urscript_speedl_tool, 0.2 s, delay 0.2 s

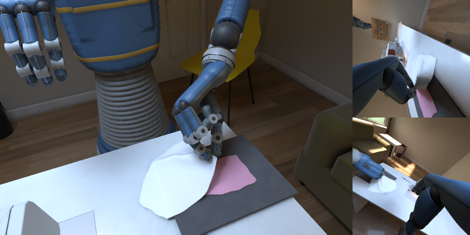R -313 223 566, 0 100 0, 36 0 -93, 154, tips 26 -17 196, 37 167 199, 7 168 200, -22 168 194. L 59 451 450, 27 71 -65, 92 -1 38, 0, tips 28 -62 196, 30 -88 199, 11 -73 101, -19 -69 90. Camera 1285, -4 60 80, 100 7 0

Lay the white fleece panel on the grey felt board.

speedl(in_tool([0.001, 0.000, 0.002, 0.00, 0.00, 0.00]), a=5) # right
rq_move(0) # right
set_thumb([0.000, 0.000, 0.000]) # right
set_index([0.000, 0.000, 0.000]) # right
set_middle([0.000, 0.000, 0.000]) # right
set_ring([0.000, 0.000, 0.000]) # right
speedl(in_tool([-0.068, 0.055, 0.079, 0.00, 0.00, 0.00]), a=5) # left
rq_move(255) # left
set_thumb([-0.003, 0.012, 0.007]) # left
set_index([-0.001, -0.006, 0.004]) # left
set_middle([0.000, 0.000, 0.000]) # left
set_ring([0.000, 0.000, 0.000]) # left
